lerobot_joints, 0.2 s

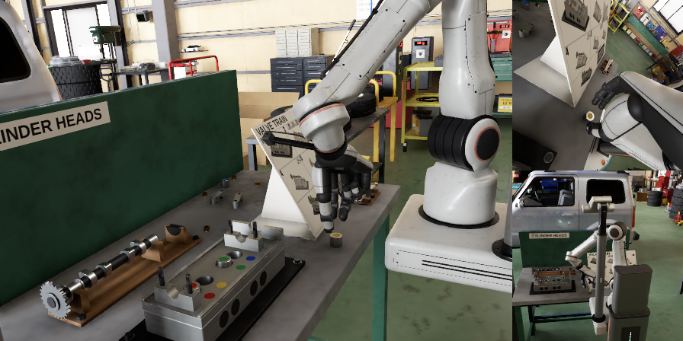R joints -55 0 132 -50 94 124, 299 172 72, 0 1 -100, 4 -100 -1, 46, tips 21 33 177, 33 100 178, 9 100 178, -14 57 94, -30 56 84. Torso joints 459. Base. Camera -13 1051 476, 47 -83 -29, -88 -48 -6
{"j1.pos": -54.6, "j2.pos": 0.1, "j3.pos": 132.3, "j4.pos": -49.8, "j5.pos": 94.3, "j6.pos": 124.2, "grip.pos": 34, "thumb_x.pos": 21.1, "thumb_y.pos": 32.6, "thumb_z.pos": 176.9, "index_x.pos": 33.2, "index_y.pos": 100.2, "index_z.pos": 178.2, "middle_x.pos": 8.7, "middle_y.pos": 100.3, "middle_z.pos": 177.9, "ring_x.pos": -13.8, "ring_y.pos": 56.8, "ring_z.pos": 93.5, "little_x.pos": -29.9, "little_y.pos": 55.5, "little_z.pos": 84.5, "t1.pos": 458.6, "forward.pos": 0.0, "left.pos": 0.0, "turn_left.pos": 0.0}

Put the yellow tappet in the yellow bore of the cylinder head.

{"j1.pos": -54.0, "j2.pos": 1.5, "j3.pos": 133.3, "j4.pos": -48.5, "j5.pos": 92.6, "j6.pos": 127.2, "grip.pos": 34, "thumb_x.pos": 21.2, "thumb_y.pos": 32.5, "thumb_z.pos": 176.9, "index_x.pos": 33.2, "index_y.pos": 100.2, "index_z.pos": 178.2, "middle_x.pos": 8.6, "middle_y.pos": 100.3, "middle_z.pos": 177.8, "ring_x.pos": -13.8, "ring_y.pos": 56.9, "ring_z.pos": 93.7, "little_x.pos": -30.0, "little_y.pos": 55.9, "little_z.pos": 84.0, "t1.pos": 458.7, "forward.pos": 0.0, "left.pos": 0.0, "turn_left.pos": 0.0}
